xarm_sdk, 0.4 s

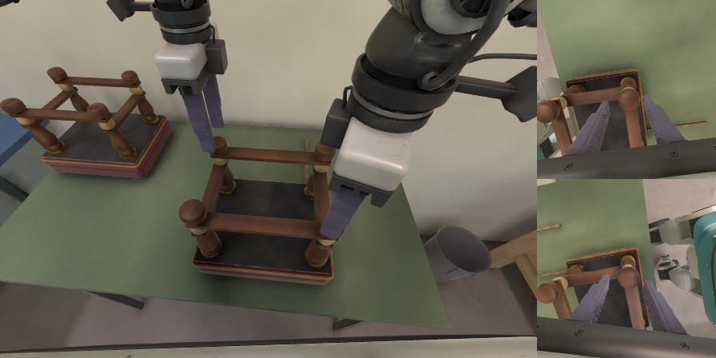R 304 -104 262, 0 1 -100, -90 43 0, 58. L 479 96 259, 0 0 -100, 99 -12 0, 58. Base. Camera 145 -2 539, 62 -2 -79, -3 -100 0
right.set_servo_cartesian([303.8, -104.0, 261.9, 179.7, 0.2, -115.6])
right.set_gripper_position(382)
left.set_servo_cartesian([479.2, 96.4, 258.6, -179.8, 0.0, 83.2])
left.set_gripper_position(387)
base.move(0.0, 0.0, 0.0)

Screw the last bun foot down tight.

right.set_servo_cartesian([336.6, -107.7, 286.2, 179.8, -0.2, -81.2])
left.set_servo_cartesian([449.1, 99.6, 292.5, -180.0, 0.1, 115.8])
